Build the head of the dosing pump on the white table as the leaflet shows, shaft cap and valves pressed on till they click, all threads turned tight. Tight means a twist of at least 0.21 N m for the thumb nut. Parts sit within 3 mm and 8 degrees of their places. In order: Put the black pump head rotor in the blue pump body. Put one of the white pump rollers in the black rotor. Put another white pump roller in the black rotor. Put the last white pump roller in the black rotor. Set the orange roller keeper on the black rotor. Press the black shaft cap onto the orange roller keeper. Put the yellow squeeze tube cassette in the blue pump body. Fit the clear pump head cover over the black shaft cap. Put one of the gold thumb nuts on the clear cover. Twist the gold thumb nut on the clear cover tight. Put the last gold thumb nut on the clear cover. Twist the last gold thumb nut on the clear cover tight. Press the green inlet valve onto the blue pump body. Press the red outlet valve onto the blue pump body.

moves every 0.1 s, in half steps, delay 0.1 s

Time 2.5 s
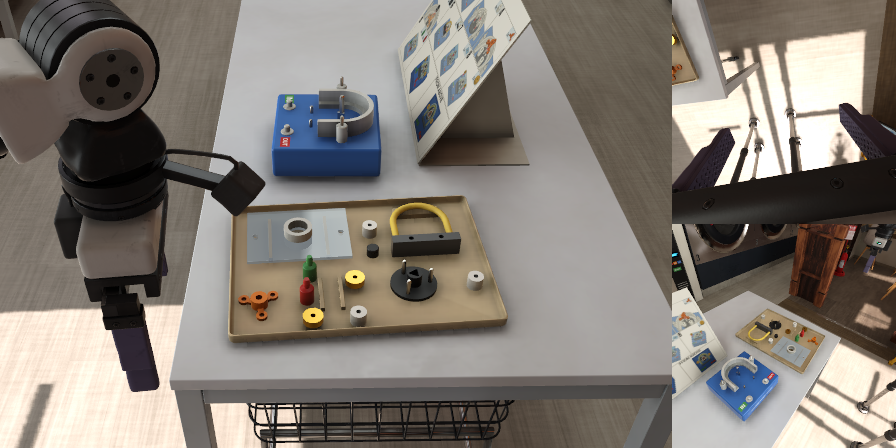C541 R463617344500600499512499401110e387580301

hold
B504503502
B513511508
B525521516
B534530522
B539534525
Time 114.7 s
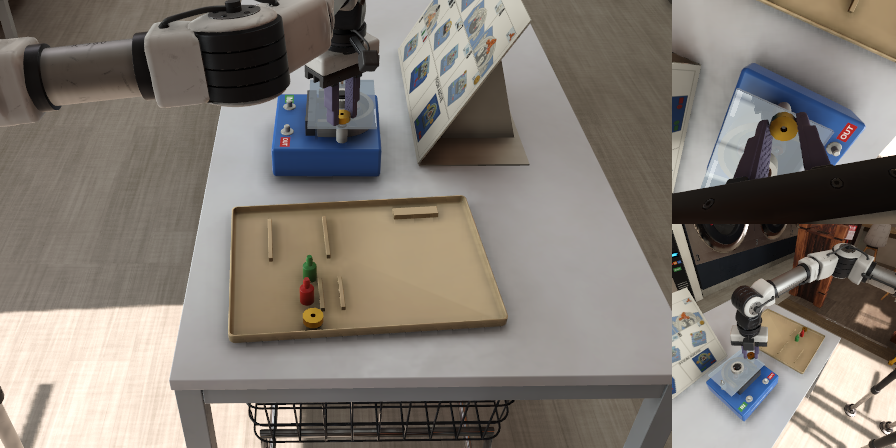C541 R503667502501600500416501445027e476596417

R498500499499616502500
R497500497499616502500
R497500497499618502500
R497500497499618502500
R497500497499618502500
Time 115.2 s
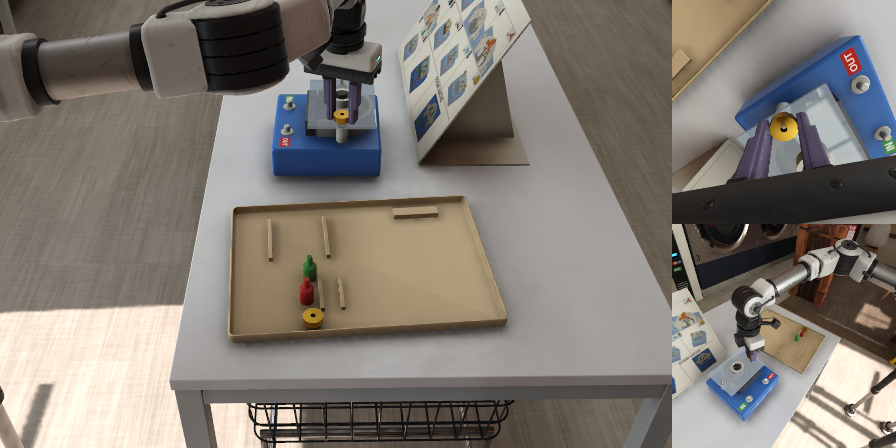C541 R503667502501600500411501545027e475594418

R497500497499618502500
R497500497499618502500
R497502497499618502500
R497502497499618502500
R496502499499618502500
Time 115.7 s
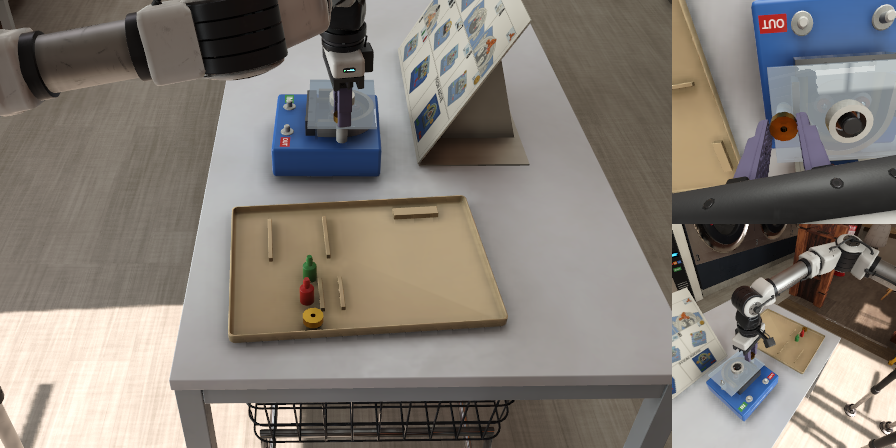C541 R503667502501600500494500600027e475590419

R496502499499616502500
R496502499499616502500
R496502499499618502500
R496502499500616500500
R496502499500604500500
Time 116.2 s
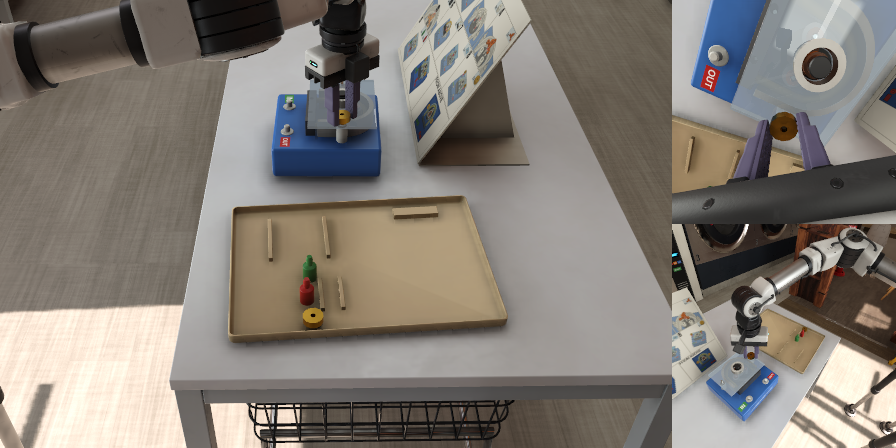C541 R503667502501600500583499556027e474586420

R497502500500588500510
R497502500502554501508
hold
hold
R501500498500492500500
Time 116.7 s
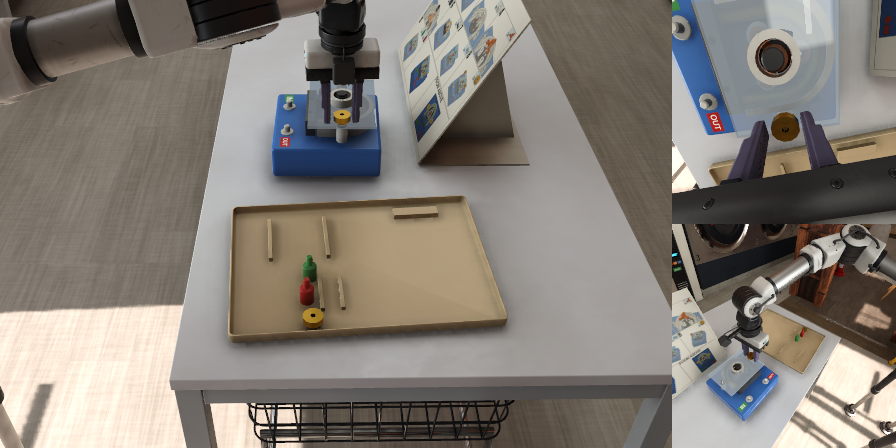C541 R503668502501600500600499508035e473583421

R501498498500454500500
R500500500500412500500
R500500500500388500500
R500500500500384500500
R500500500500384500500
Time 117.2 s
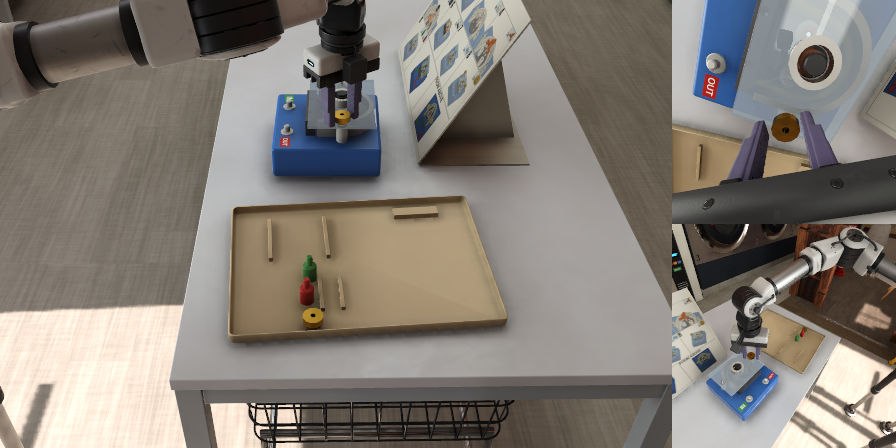C541 R503668502501600500576500565035e474585420

R500500500500384500500
R500500500500384500500
R500500500500384500500
R500500500500384500500
R500500500502384501500
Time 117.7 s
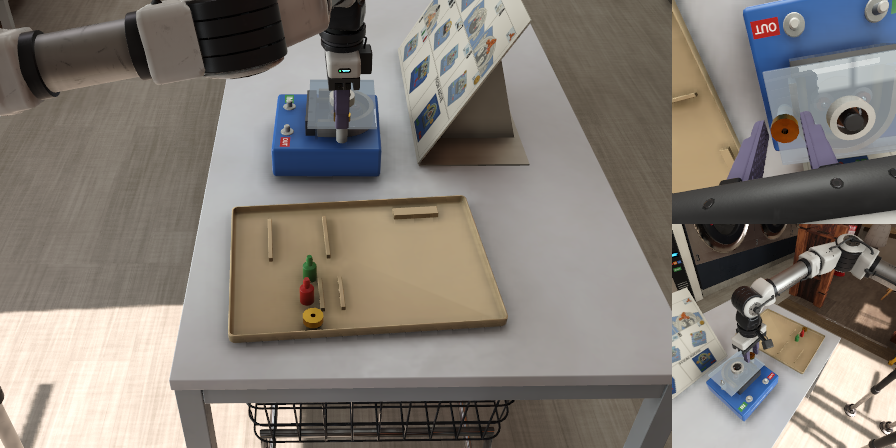C541 R503668502501600499483501599035e475590419

R500500500502382501500
R500500500500382500500
R500500500501384498500
R500500500503384500500
R500502500500384500500
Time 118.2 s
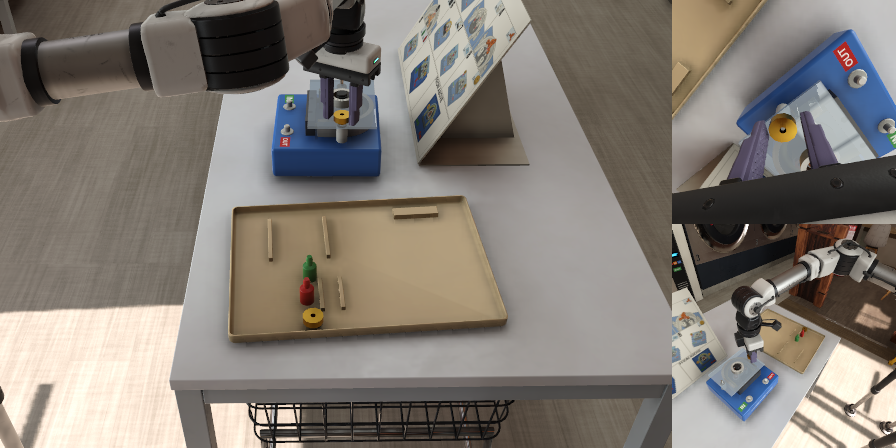C541 R503668502501600500406501535035e475593418

R500500500500384500500
R499500502500384500500
R500500500500384500500
R500500500500382500500
R500500500500390500500
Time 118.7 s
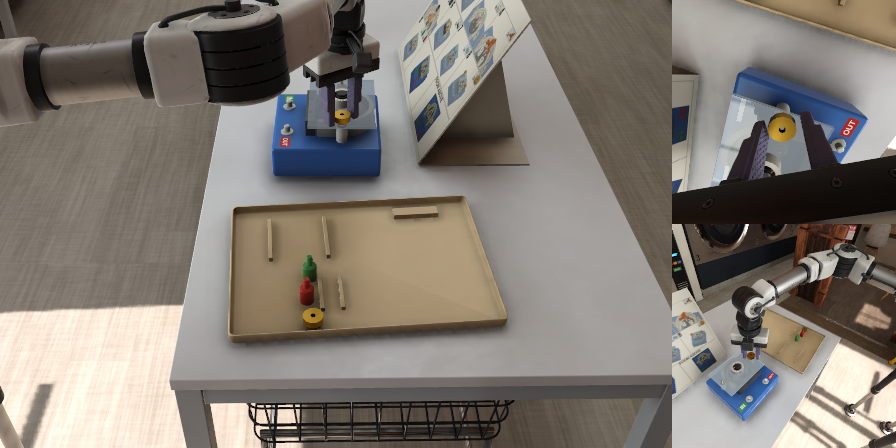C541 R503668502501600500423500437035e475596417

R500500500500428500500
R500500500500470500500
R500500500500492500500
hold
hold
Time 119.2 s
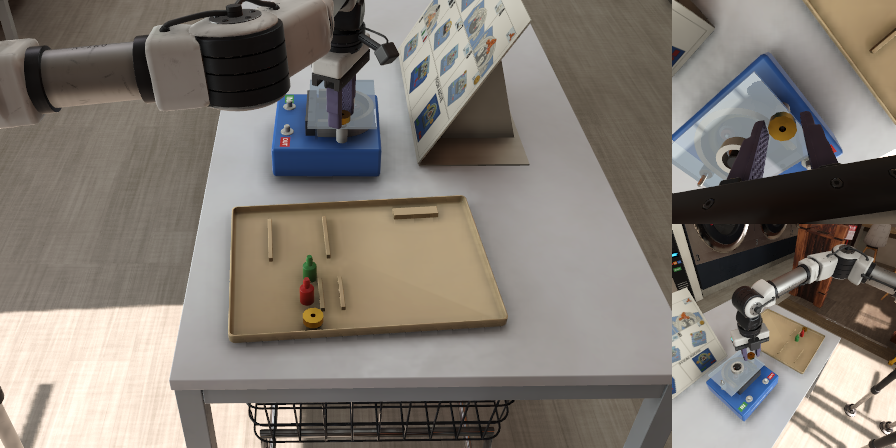C541 R503668502501600500457500410035e476597417

R500500500500502500465
hold
hold
hold
hold
hold
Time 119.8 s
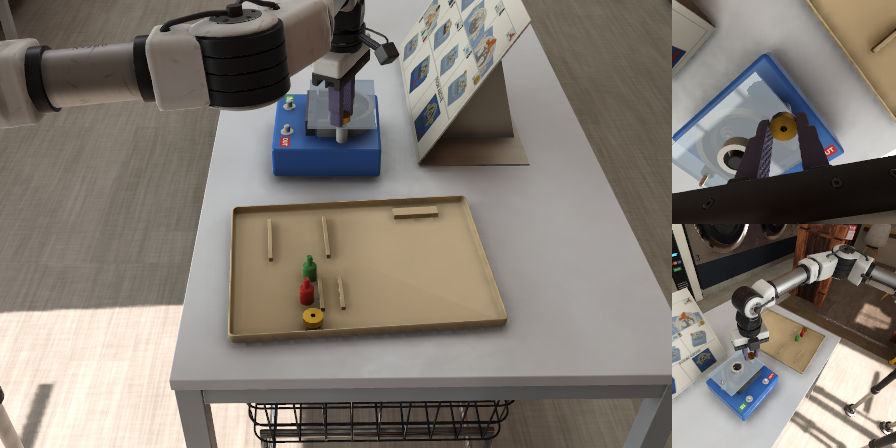C541 R503668502501600500457500410025e476597417

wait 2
R498500499499546502500
R498500499499592502500
R500500497499616502500
R500500497499618502500
R500500497499618502500
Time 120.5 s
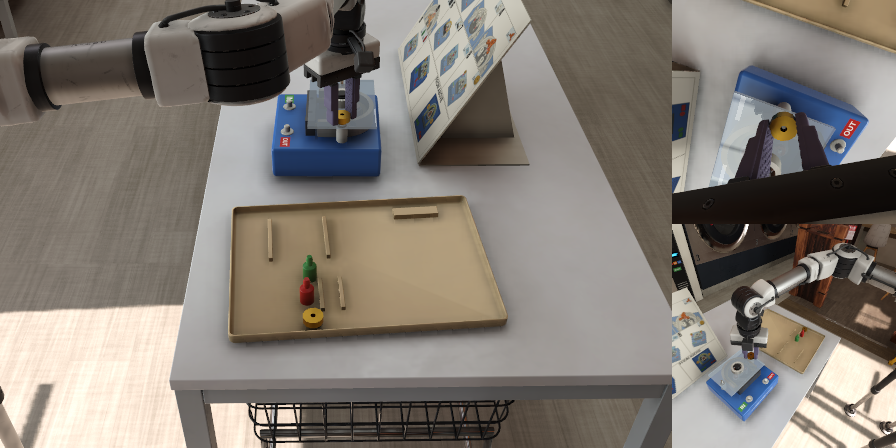C541 R503668503501600500412501452025e475596417

R497500497499618502500
R497500497499618502500
R497500497499618502500
R497500497500616500500
R497500497500618500500
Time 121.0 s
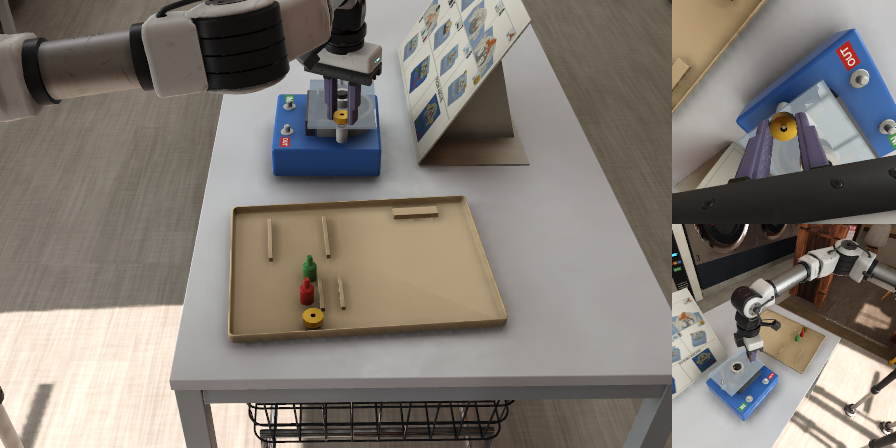C541 R503668503501600500414501551025e475594418

R497500497499618502500
R497500497499618502500
R497500497499618502500
R496500499499618502500
R496500499499618502500
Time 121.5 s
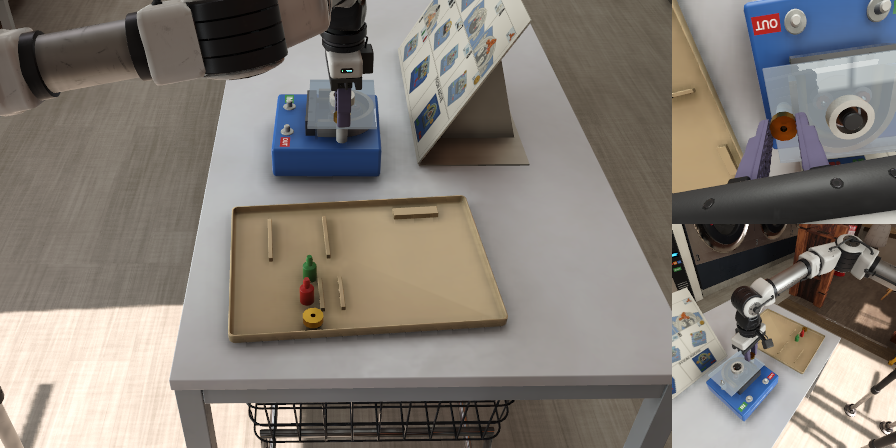C541 R503668502501600500501500600025e475590419

R496500499500612500500
R496500499500580500500
R496500499499542502500
R498500499500518503500
hold
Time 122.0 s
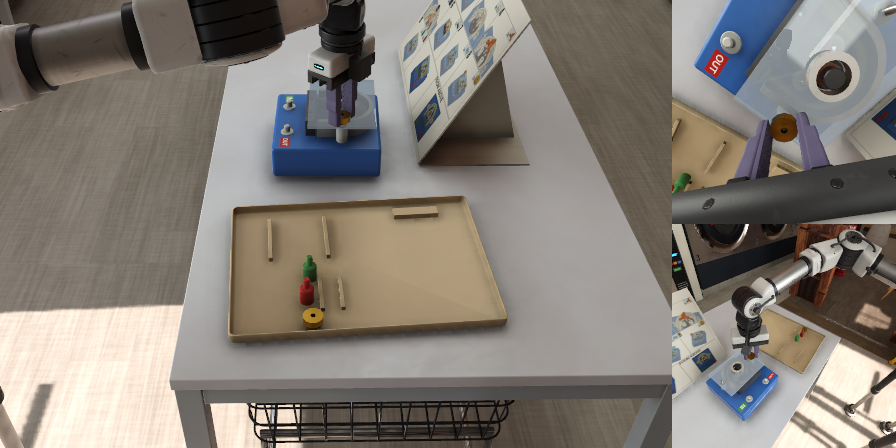C541 R503668502501600500561500579026e474587420

hold
R498500499498504499510
R498500499498504499509
hold
hold
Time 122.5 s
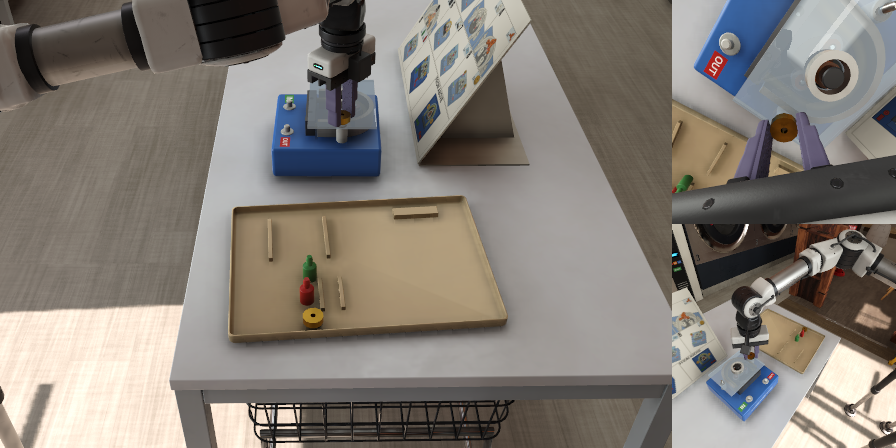C541 R503668502501600500562499578029e474587420

hold
hold
hold
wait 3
R500480497
R499462486500498500500
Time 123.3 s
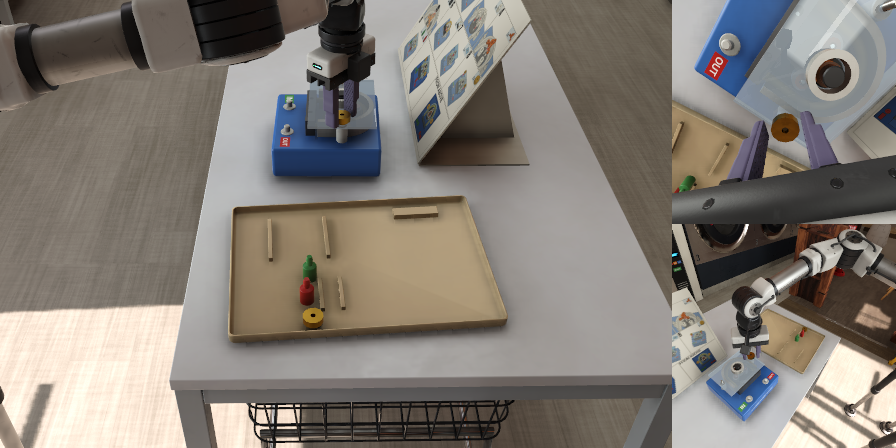C541 R503668502501600500563499577035e474587420

R495458452502488501500
R493472417502472501507
R490490397500448500500
R487506392500426500500
R487514392499416502500
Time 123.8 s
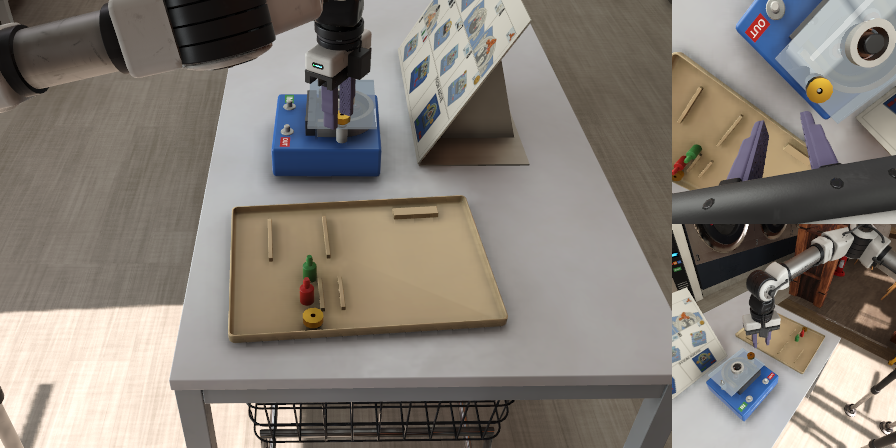C541 R501661488501600500547499588035e472581405

R488518390499416502500
R488518390500416500500
R488518390502416501500
R487518392500416500500
R487518392500416500500
